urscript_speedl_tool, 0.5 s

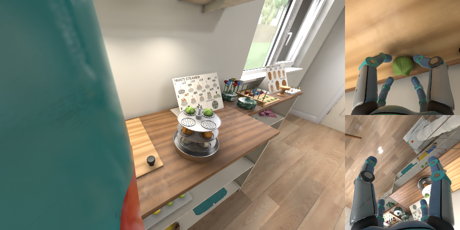R 328 -79 15, 0 100 0, -50 0 87, 126, tips 0 -73 123, 72 0 123, 0 72 123, -72 0 123. L -488 433 530, -2 99 17, -63 12 -76, 64, tips 0 38 123, 38 0 123, 0 -38 123, -38 0 123. Base. Head 60 32. Camera 471, 0 53 85, 100 0 0

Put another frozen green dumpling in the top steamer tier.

speedl(in_tool([0.000, 0.000, 0.000, 0.00, 0.00, 0.00]), a=5) # right
rq_move(0) # right
set_thumb([0.000, 0.000, 0.000]) # right
set_index([0.000, 0.000, 0.000]) # right
set_middle([0.000, 0.000, 0.000]) # right
set_ring([0.000, 0.000, 0.000]) # right
speedl(in_tool([0.003, 0.001, 0.020, 0.00, 0.00, 0.00]), a=5) # left
rq_move(129) # left
set_thumb([0.000, -0.005, 0.000]) # left
set_index([-0.004, 0.000, 0.000]) # left
set_middle([0.000, 0.005, 0.000]) # left
set_ring([0.005, 0.000, 0.000]) # left
set_base([0.000, 0.000, 0.000])
set_head([0.00, 0.00])
